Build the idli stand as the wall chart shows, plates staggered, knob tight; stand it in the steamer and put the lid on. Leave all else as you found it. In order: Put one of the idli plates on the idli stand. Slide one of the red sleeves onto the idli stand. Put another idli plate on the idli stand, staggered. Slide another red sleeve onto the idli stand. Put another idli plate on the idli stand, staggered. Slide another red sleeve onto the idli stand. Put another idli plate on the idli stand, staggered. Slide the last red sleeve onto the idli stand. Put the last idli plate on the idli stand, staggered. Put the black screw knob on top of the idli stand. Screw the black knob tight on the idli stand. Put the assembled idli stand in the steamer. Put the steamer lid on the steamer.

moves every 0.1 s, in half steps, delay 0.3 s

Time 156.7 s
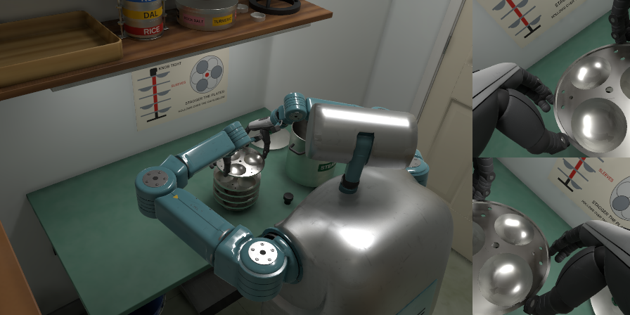C538 R529716539491599487426502567069t516505624i522589626m504589625e624680531 L501716513512599508567498426044t510483624i519422625m504426625e467669432

Rt512509500
hold
hold
R494500494i500498499 L511500503502504499500
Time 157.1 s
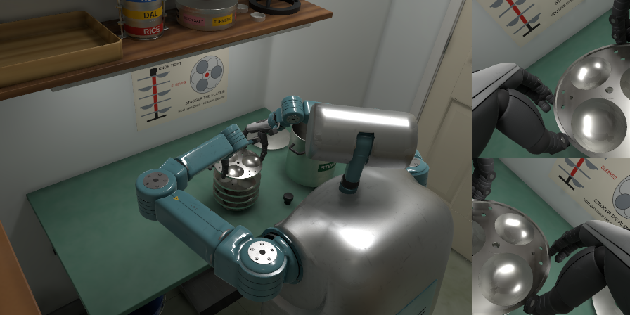C538 R529718540491599487426502567069t516505624i521590626m504589625e624681531 L501718513512599508567498426044t510483624i519422625m504426625e467671432

R494502494499504503500t512508500 L511500503503504501500
R494504494 L511504503
R494506494i500499500 L511506503
R493506495 L511508503
R493504495 L511506503
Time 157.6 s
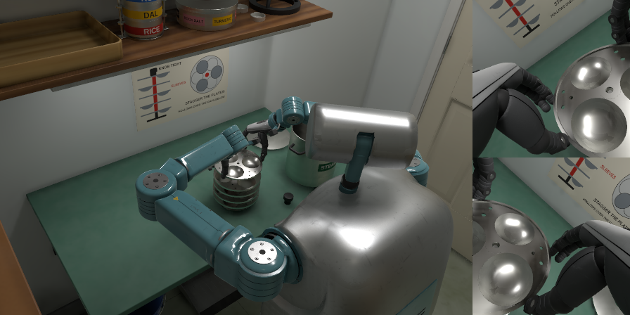C538 R529719540491599487426501567069t516505624i521589625m504589625e624681531 L501718514511599509567499426044t510483624i519422625m504426625e467671432

Ri500499501
hold
Rt511508500
hold
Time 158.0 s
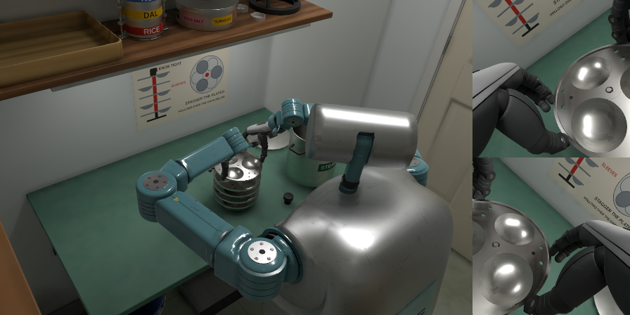C538 R529720540491599487426502567069t516505624i521589625m504589625e625682531 L501720514511599509567499426044t510483624i519422625m504426625e467672432

R493498495
R493504495i501500500 L511504503
R493510495 L511510503
R493512495 L510514501
R494512494t511505500i500502500m500503500 L510514501i501503500m500499500
R495508496t511504500 L510510501t505504500i501499500m500495500
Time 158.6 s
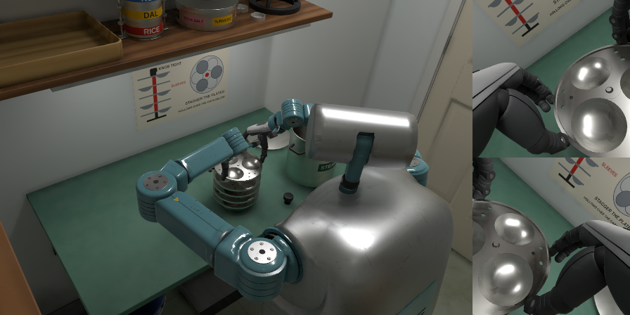C538 R529721540491599488426501567069t515505624i521589626m504589625e625682531 L501721514511599509567499426044t510483624i519422625m504426625e467672432

R496502498i500503500 L506504499t505510501i502492501m500488501
R502498503t510504500 L500500493t505514500i502487500m500485500
R508498509t509503500i500501500 L494498490t504513500i502489500m500487500
R508500509 L491500489t504510500i501492499
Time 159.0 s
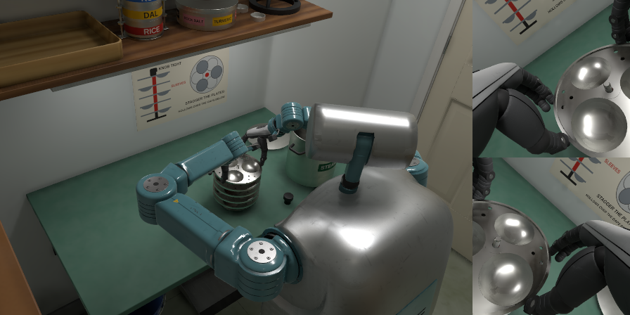C538 R529724540490599487426501567072t516504624i521591626m504591625e625683530 L501723513511599509567499425048t511484624i519420626m504423625e467674432

R507500508t502501500 L491500492t501505500i500497500m500497500
Rt499500501 L493500495t500501500
R502498503t498498501 Li500501500
Rt493496500
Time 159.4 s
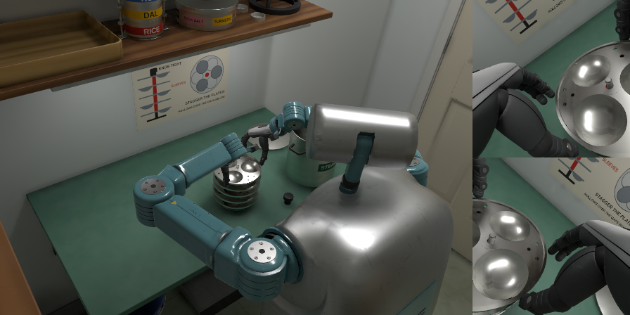C538 R530724541490599487426501568071t524506624i521592626m504592625e627683530 L500723511512599509566499425076t516499624i521407625m504408625e465674429

Rt493497500 Lt500499500
R503502501t494499499i500498500m500497500 Lt500497500i500501500m500503500
R511508507502498499500t497506500i500493500m500491501 L498496492498504501500t500495500i500502500m500501500
R523518517503496498500t498510500i500489500m500488501 L494492482498510504500t500483500i500510500m500505499
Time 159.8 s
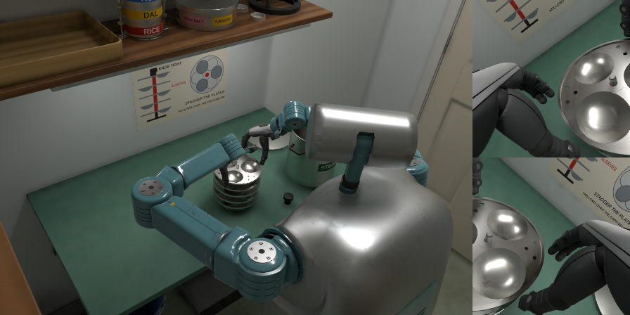C538 R531723542490599487427501568073t520504625i521592626m504592625e627683530 L499723511512599509566499425076t515499624i521408626m504408625e465674429

R541532527505494497500t499511500i500489500m500490500 L490484471497518506500t500497500i500501500m500501500e479480471
R556542530507492496500i500496500 L484478461495524507500t500502500i500499500e473476460
R565540509507490496500t500502500i500496500 L482474453496530509500i500496500e470476452
R568536477506490494500t500497500i500499500 L481474451496530509500i500499500
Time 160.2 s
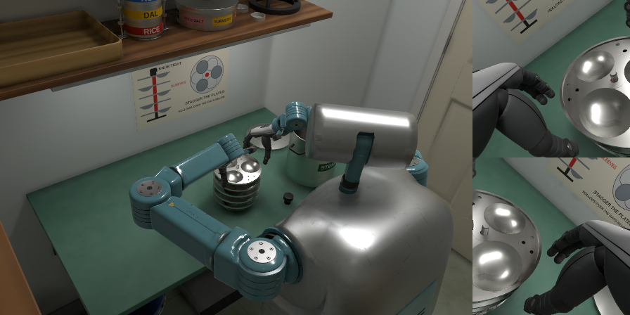C538 R534726544491599489425501566059t515509625i521584626m505582626e632684529 L498722508510599508562500422062t515490624i521414626m504411625e463672426

R565528449508490493500t501507499i500493499m500496499 L481474451494530510500t500502500
R564522431508490493500t500501500i500499500m500499500 L484476456493528508500
R563520425508492493500t500507499i500495499m500498500 L487484466496520505500
R560518428506492494500t500499500i500502500m500502500 L490488478498512504500
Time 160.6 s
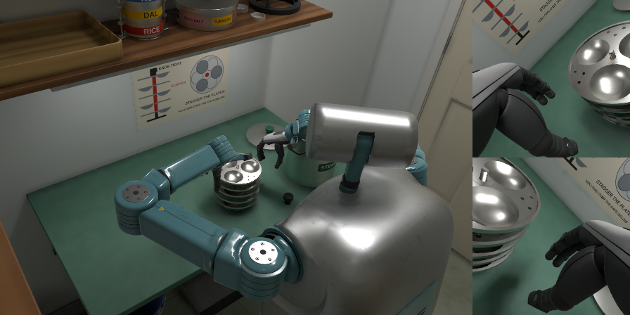C538 R548734544495600493421500561051t515513625i521579626m505579625e645684526 L494716498504600503544501410069t515495624i521411626m504411625e456667415

R547514445505492497500t500499500
R530510464503494498500 L499498498498502501500
R513506483
R504502495499500498500
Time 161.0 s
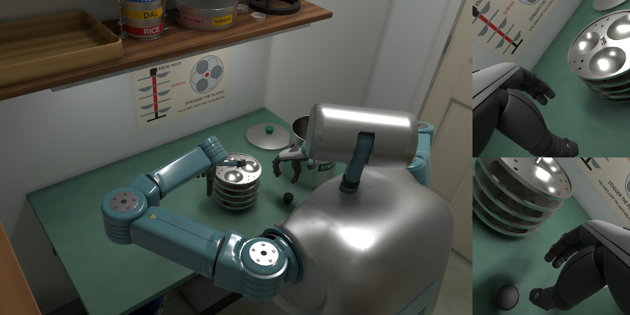C538 R562738529499600499417500556044t515517624i521576625m505577625e656683521 L491713492500600500531500405070t515495624i521411626m504411625e454666409

hold
hold
R498500501
hold
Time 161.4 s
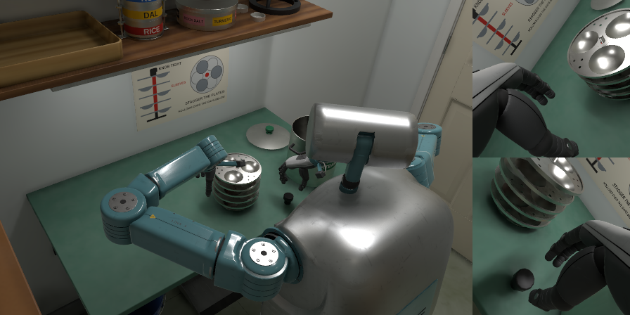C538 R565739525500600500416500555047t515516624i521578625m505579625e658683520 L491713492500600500531500405070t515495624i521411626m504411625e454665409

R498506501
R497516499
R494530497e491506505
R493542495
R493546495
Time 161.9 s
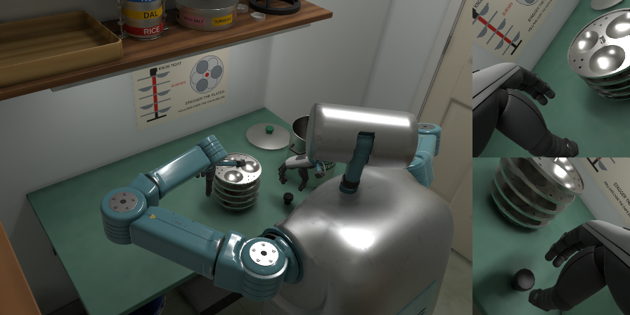C538 R564741525500600500416500555047t515516624i521578625m505579625e657684520 L491713492500600500531500405070t515495624i521411626m504411625e454665410

R495542496
R498530497
R499518498
R499510498
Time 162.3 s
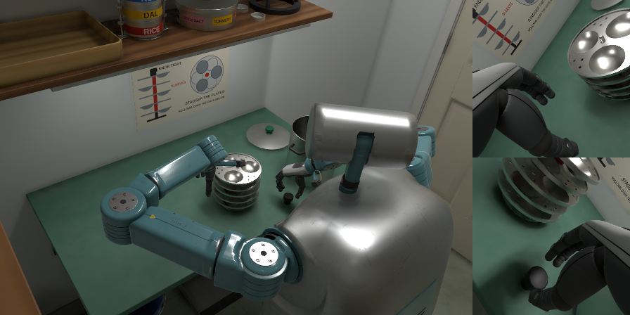C538 R563750524500600500416500555047t515516624i521578625m505579625e655687521 L491713492500600500531500405070t515495624i521411626m504411625e454666410

hold
hold
Rt500503500i500497500m500498500
Rt500505500i500495500m500496500
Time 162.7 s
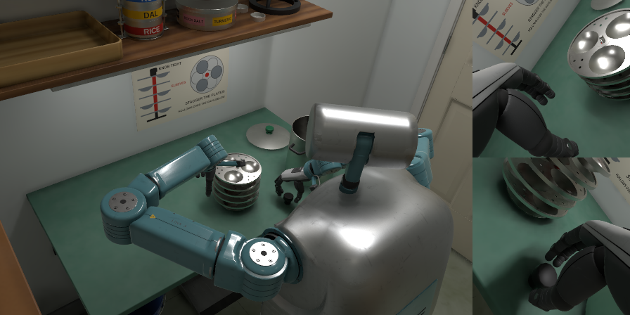C538 R562753524500600500416500555047t515516624i521578625m505579625e654689521 L491713492500600500531500405070t515495624i521411626m504411625e454666410

Rt500505500
Rt500505500i500496500m500496500
Rt500504500i500496501m500496501
Rt500504500i500496501m500496501
Rt500504500i500495500m500496500
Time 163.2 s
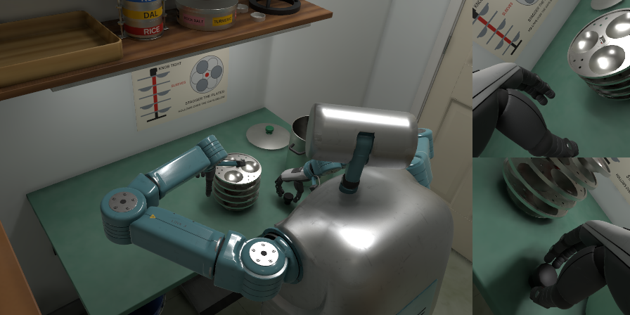C538 R562753524500600500416500555038t515521624i521573625m505575625e654689521 L491713492500600500531500405070t515495624i521411626m504411625e454666410

Rt500504500i500493500m500495500
Rt499500500i500497500m500495500
Rm499495500
Rt500506498i500495498m500500499
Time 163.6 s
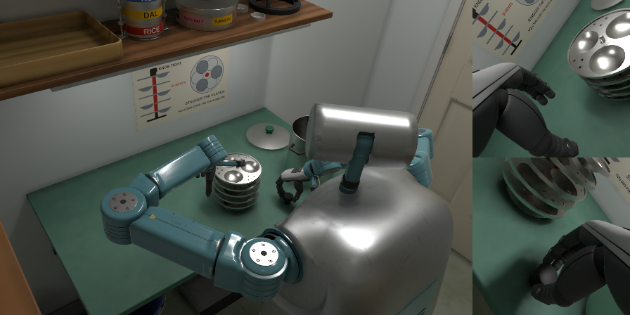C538 R562753524500600500416500555030t515524625i521569626m505570625e654689521 L491713492500600500531500405070t515495624i521411626m504411625e454666410

Rt501515497i500491498m500499499
Rt502517496i499491497m500498498
Rm500496499
Ri499490497
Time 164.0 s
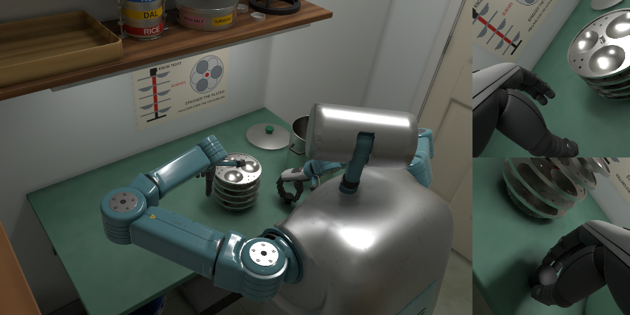C538 R563753524500600500416500555029t515524624i522567626m504569625e654689521 L491713492500600500531500405070t515495624i521411626m504411625e454666410

Ri500489497
hold
R500498500t501515496m500495498
R500492500i499488497
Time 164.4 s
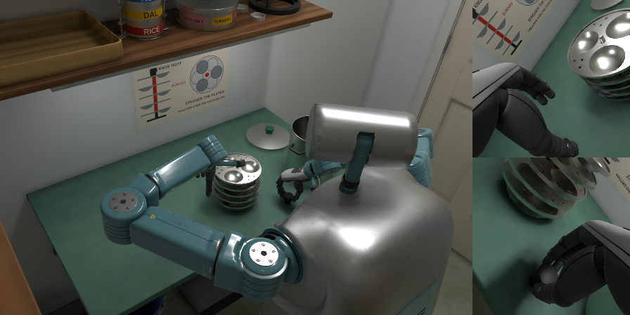C538 R563753524500600500416500555028t515525624i521567626m504569625e654689521 L491713492500600500531500405070t515495624i521411626m504411625e454666410

R498482501t502516496 L500502500
R492466498
R484448493t502517496
R472432488
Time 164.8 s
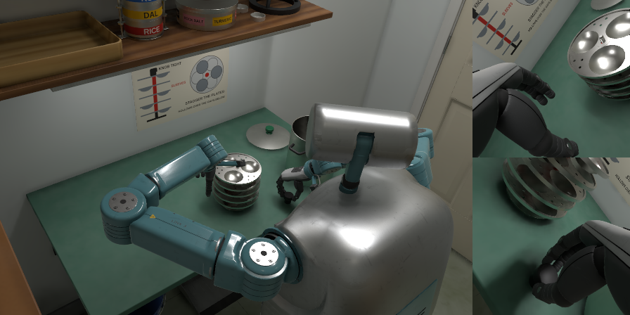C538 R562751524500600500416500554027t515525624i521567626m504568625e654688521 L491713492500600500531500405070t515495624i521411626m504411625e454666410

R463422484i499488496
R456416479t502518495i499487496
R454414480m501495498e442478527
R452414481e436472525
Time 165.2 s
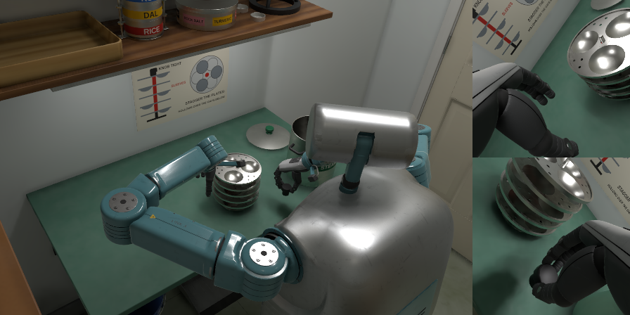C538 R557737522500600500416500555027t515525624i521567626m504568625e650686524 L491713492500600500531500405070t515495624i521411626m504411625e454666410

R452416481e432470523
R448426486
R440440496
R427462510
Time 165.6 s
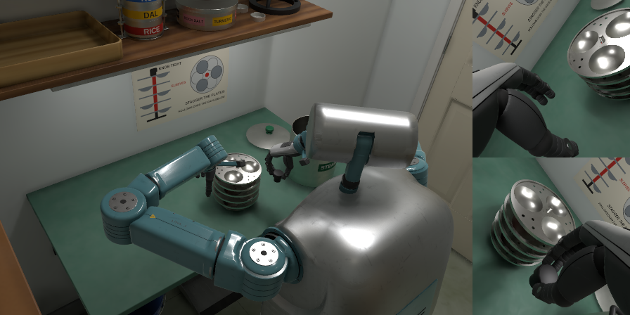C538 R547718518500600500416500554027t515525624i521567625m504568625e636680529 L491713492500600500531500405070t515495624i521411626m504411625e454666410

R415482521
R412494528
R416500530
R435502524
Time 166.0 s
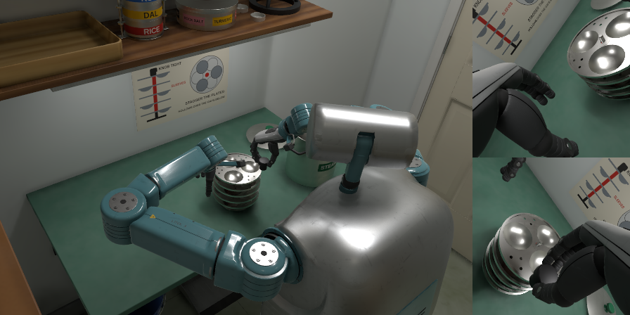C538 R531709519501600500416501555027t515525624i521567625m505568625e619677531 L491713492500600500531500405070t515495624i521411626m504411625e454666410

R458500515
R479500508
hold
hold
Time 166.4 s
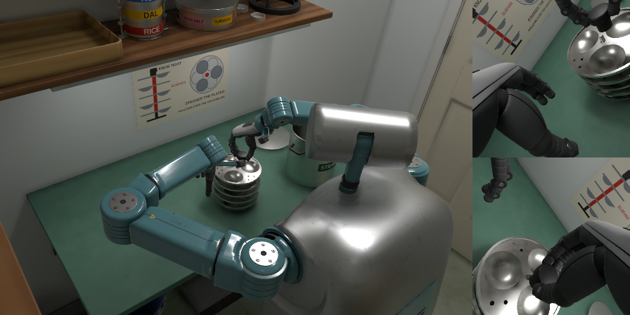C538 R517709524501600500416501554027t515525624i521567625m505568625e607677530 L491713492500600500531500405070t515495624i521411626m504411625e454666410

hold
R500504500497500502500
R498510501494500501500
R499512503
R500512500498500501500t502519495e505500501
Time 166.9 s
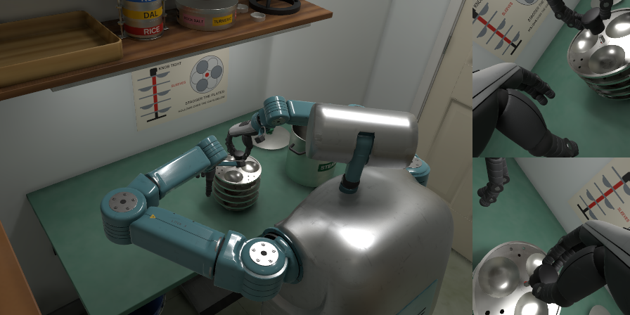C538 R516709524500600500416500554027t515525624i521567625m505568625e606678530 L491713492500600500531500405070t515495624i521411626m504411625e454666410

R500514500
R500512500
R501514502
R500514500
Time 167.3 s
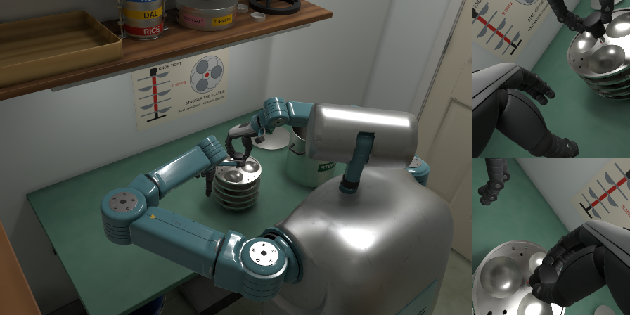C538 R516712524499600497416501554027t515525624i521567625m505568625e607678530 L491713492500600500531500405070t515495624i521411626m504411625e454666410

R500512500
R500508500
hold
hold
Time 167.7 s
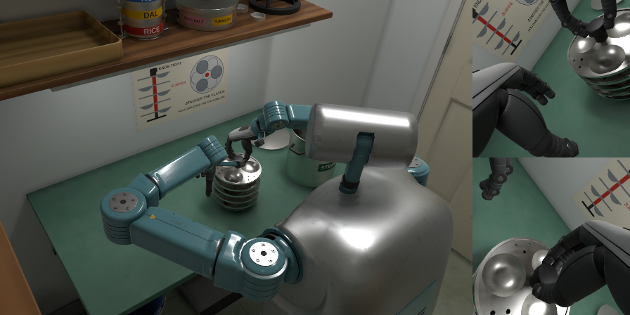C538 R516715524499600497416501555027t515525624i521567625m505568625e607680530 L491713492500600500531500405070t515495624i521411626m504411625e454666410

R499502503500528500500
R499504503500556500500
R499504503500566500500
R499504503500568500500
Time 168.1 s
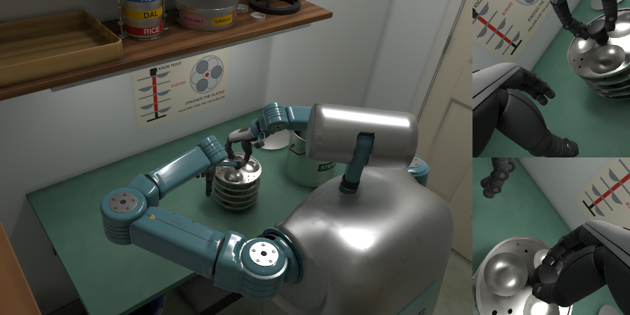C538 R516715524499600497417501556027t515525624i521567625m505568625e606680530 L491713492500600500531500405070t515495624i521411626m504411625e454666410

R499504503499568498500e444496484
R499504503499562498500t502515496i499490497m500496499
R501504502502540499500t501505499i500497499m500499500
Rt500499500i500501500m500501500
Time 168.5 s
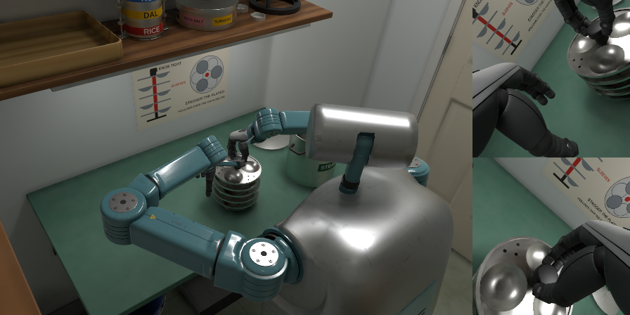C538 R516715524497600497453501588027t515525624i521567625m505568625e596680527 L491713492500600500531500405070t515495624i521411626m504411625e454666410

Rt500499500i500502500m500502500
Rt500499500i500502500m500502500
Rt500498500i500502500m500503500
Rt500496500i500506500m500504500
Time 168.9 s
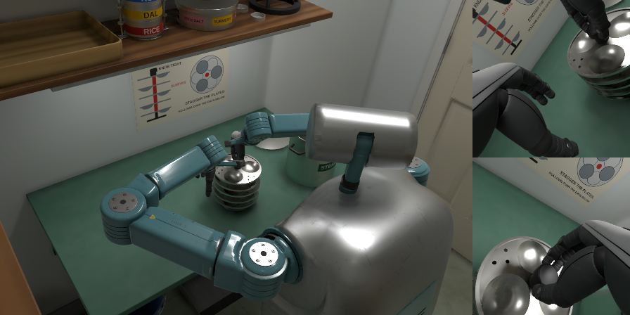C538 R516715525497600499475501597030t515523624i522568625m505569625e591680526 L491713492500600500531500405070t515495624i521411626m504411625e454666410

hold
hold
Rt501500500
R500498500500492500500
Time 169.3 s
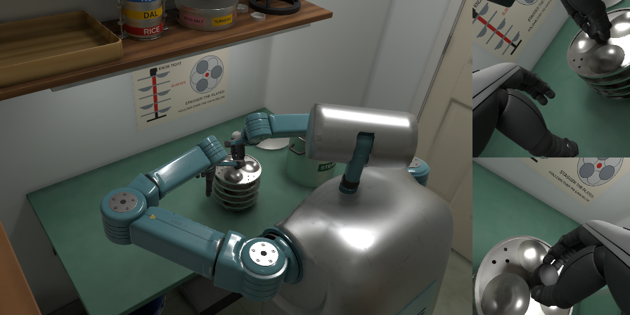C538 R516716525498600499475501597037t515520624i521572625m504573625e592680526 L491713492500600500531500405070t515495624i521411626m504411625e454666410

R502498499501452497500
R503496498504406495500
R505498497503384498500m500501501e587494523
R503500498500382500500
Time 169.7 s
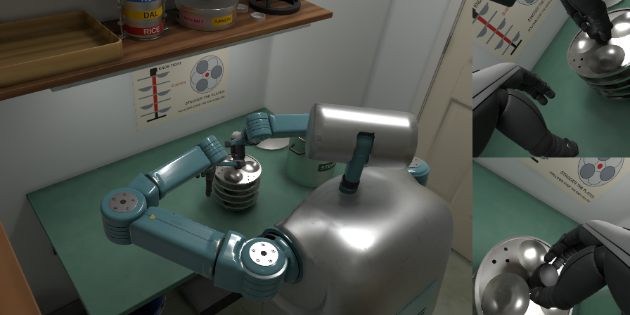C538 R516716525498600498469501595040t515519624i521575625m504574625e595680527 L491713492500600500531500405070t515495624i521411626m504411625e454666410

R502500499500388500500e560492512
R501498502499394503500
R499496503499398503500
R499498503498400501500
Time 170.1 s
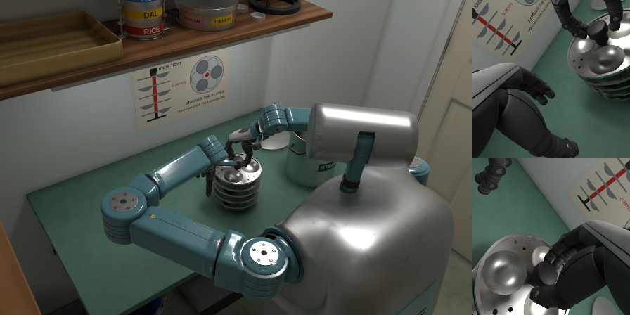C538 R517716524501600500409501541040t515519624i521575625m504575626e610679531 L491713492500600500531500405070t515495624i521411626m504411625e454666409

R501500502500398500500i500499500m500499500
R500500500500392500500t500501500
R500500500500398500500
R499498498499438503500
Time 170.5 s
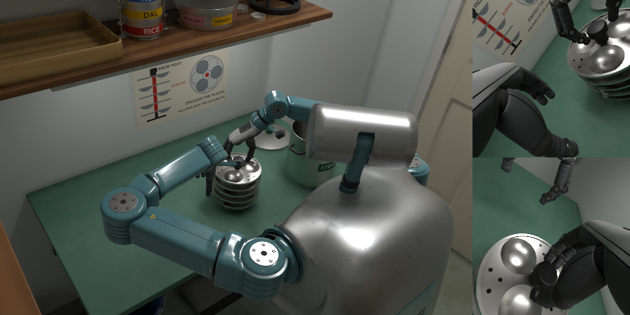C538 R517715525501600500405501468040t515519624i521575625m504575626e607680530 L491713492500600500531500405070t515495624i521411626m504411625e454666410

R500500500501478502500
hold
hold
hold
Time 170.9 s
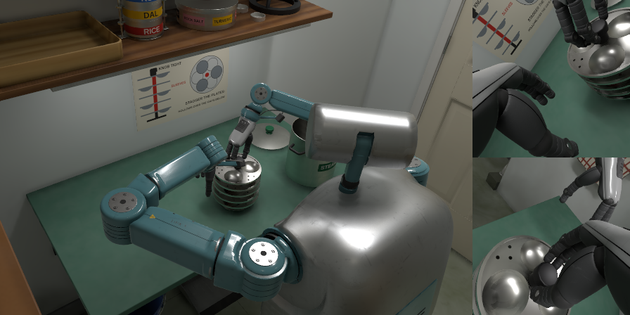C538 R517715524499600499438499421038t515520624i521574625m504574626e596680527 L491713492500600500531500405070t515495624i521411626m504411625e454666410

hold
R498500501
hold
hold
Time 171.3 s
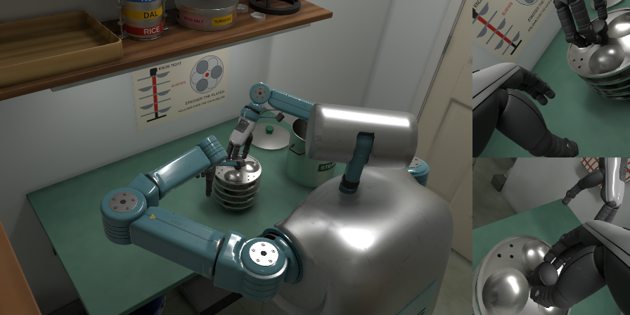C538 R517715525500600500439500421038t515520624i521574625m504574626e596680527 L491713492500600500531500405070t515495624i521411626m504411625e454666410

Rm500499500
Rt500505500i500495500m500494500
hold
Ri500495500
Rt500503499m500499499
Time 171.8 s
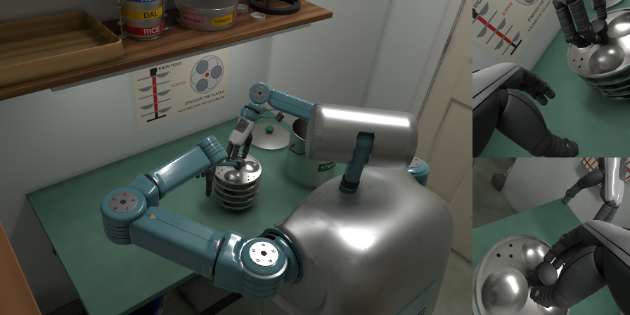C538 R517715525500600500439500421037t516521624i521573625m505572626e596680527 L491713492500600500531500405070t515495624i521411626m504411625e454666410

R501500502t501515496i499491497m500495497
Rt502525492i499484495m500492496
R501502502500530500500t502523493e531498510
R500502500500576500500t502524492i499484495m500492497
R500504500500600500500i499483495
R500504500498602501500t502523492i499484495
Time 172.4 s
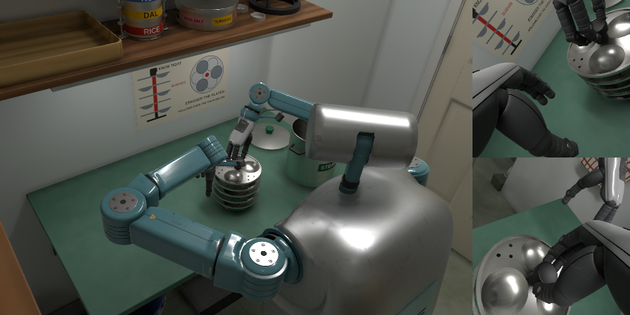C538 R517715525500600500437500423027t516527624i521569625m504569625e598680528 L491713492500600500531500405070t515495624i521411626m504411625e454666410

R500504500498600501500t502521493i499485496m500493498
R500506500500598500500t502519494i499486496
R500504500500600500500t502518494i499487496m500494498
R498504501500606500500t502517495
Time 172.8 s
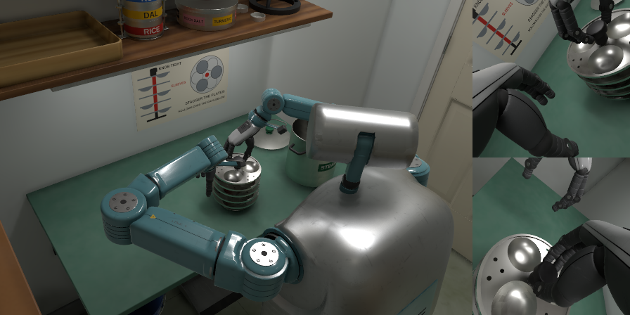C538 R517716525500600500402500482027t515527623i522569625m504569624e611679531 L491713492500600500531500405070t515495624i521411626m504411625e454666410

R498506501500614500500t502516496i499488497m501494499
R498504501500620500500m501495499
R499504503500622500500t502517495
R499504503502590499500t501509498i500494499m500498499
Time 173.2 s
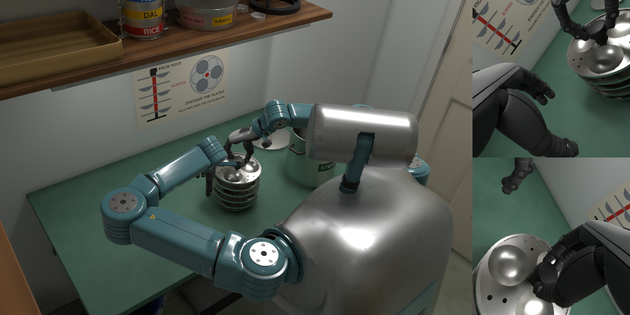C538 R516716524500600500416500555027t515526623i521569625m504568624e605677530 L491713492500600500531500405070t515495624i521411626m504411625e454666410

R500502500502542499500t500501500i500501500m499500500
R500500500502480499500t500499500i500502500m499501500
R500500500501424497500i500502500m500502500
R502500499499390498500t500499500i500502500m500503500e587496526
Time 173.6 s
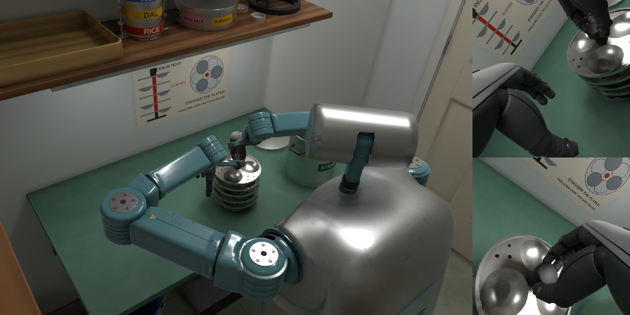C538 R516716525499600500473500596028t515525624i522569625m504569625e591678526 L491713491500600500531500405070t515495624i521411626m504411625e454666410

R502500499500380500500t500499500i500502500
R503498501501384502500e570496513
R503500501498394501500i500499500
R501498502498402501500t500498500i499500500m500501500e518496503
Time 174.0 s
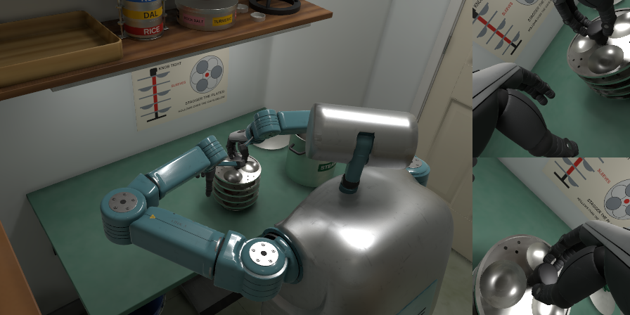C538 R516716524501600500425501566033t515523624i522571625m504571625e606678530 L491713492500600500531500405070t515495624i521411626m504411625e454666410

R498498501498404501500
R499498503498404501500t500499500m501500500
R501500502500398500500t500504500i500496500m501496500
R501500502501392502500
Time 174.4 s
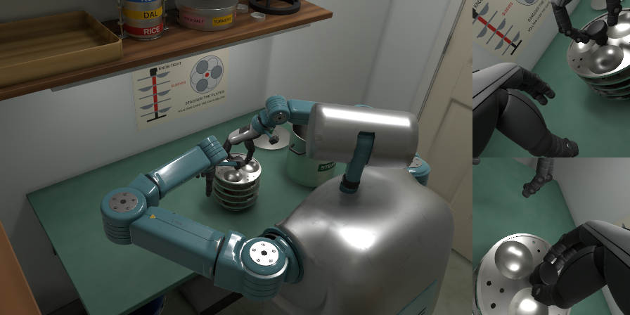C538 R517716524501600500400501495035t515522624i521572625m503572625e611678531 L491713492500600500531500405070t515495624i521411626m504411625e454666410

R499500498499412503500t500499500i500501500m500501500
R499500498500456500500t500507499i500496499m500499500
R500502500502514499500t501522494i500487497m500495498
R501504502502570499500t503536486i499478493m500489496e564500519
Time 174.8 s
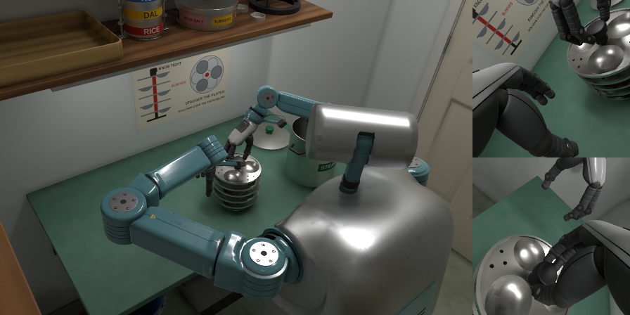C538 R516715525500600499430500428031t515524624i521570625m504570625e597679528 L491713492500600500531500405070t515495624i521411626m504411625e454666410

R500504500502600499500t504535485i499478492m500490496
R499506498500602500500t505534486i499477492m500489496
R497506499499598503500t504531488i499478493m501489497
R497506499501598502500t504528490i499481495m501491498
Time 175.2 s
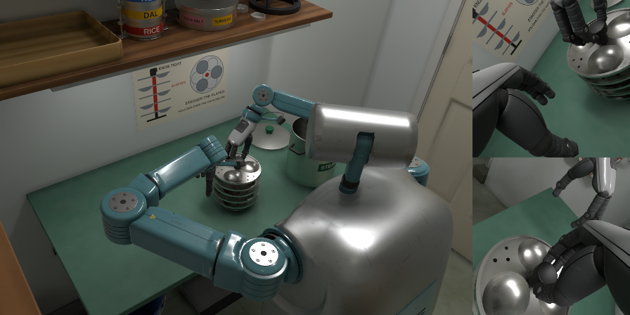C538 R517716525501600500416501446026t515527623i521569625m504569624e606679530 L491713492500600500531500405070t515495624i521411626m504411625e454666410

R497506499500598500500t504524492i499484496m501493498
R498506501500604500500t503517495i499489497m500495499
R497506502500614500500t503512497i499492498m500497499
R497506502500620500500t502508499i499494499m500498500
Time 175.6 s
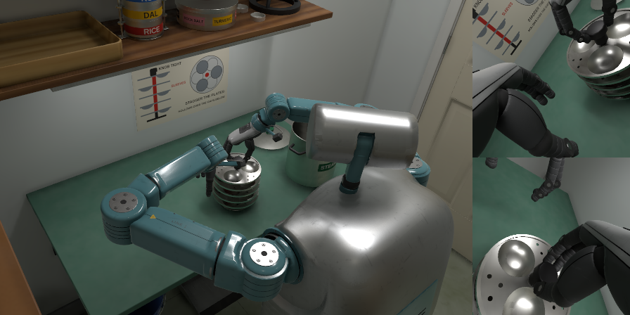C538 R517716524500600500401500516026t514527624i521569625m504568625e611676531 L491713492500600500531500405070t515495624i521411626m504411625e454666410

R497506502500622500500t502507499i499496499m500499500
R498504501502594499500t501504500i500498500
R500502500501546497500t500501500i501500500m500500499
R500502500501486497500t501500500i500501500m500501500
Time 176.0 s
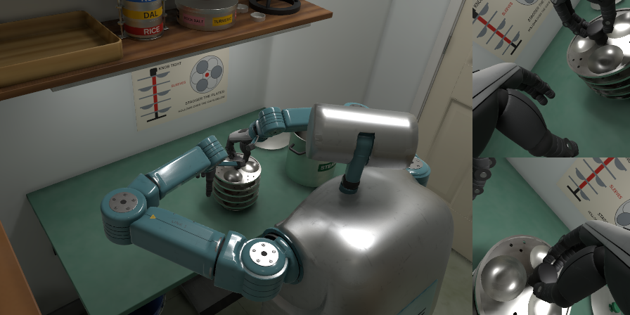C538 R516716524499600499446500584028t514525624i521569625m504568625e596676528 L491713491500600500531500405070t515495624i521411626m504411625e454666410

R503502501501428497500t501499499i500502500m500502500
R503500501499394498500t500499499i500503500m500502500e587498526
R503500501500382500500t500498499i500503500m500503500
R503498501500384500500t500497500m500502500e572494514
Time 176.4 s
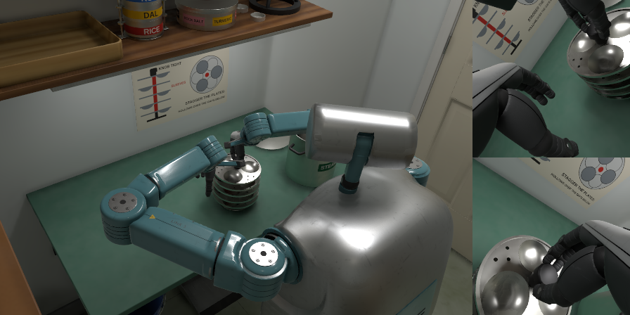C538 R516716524500600500461500592031t515524624i522570625m504570625e596677528 L491713492500600500531500405070t515495624i521411626m504411625e454666410

R503498501500394500500i499500500
R501496502499400503500m500501500
R499500503498404501500i500501500
R500500504498406501500i500501500
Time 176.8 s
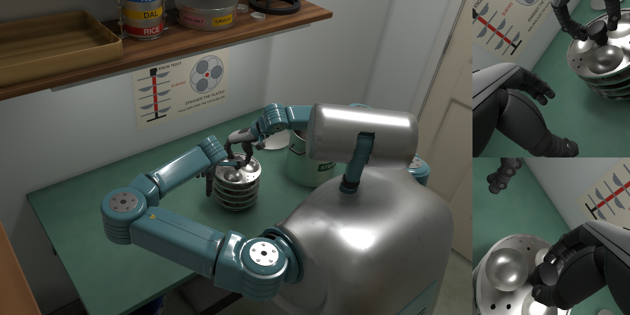C538 R516716524501600500405501533036t515522624i521573625m504572625e611676531 L491713492500600500531500405070t515495624i521411626m504411625e454666409

R501500502500400500500
R500500500500392500500
R499500498501408502500
R499500498501450502500e459490489
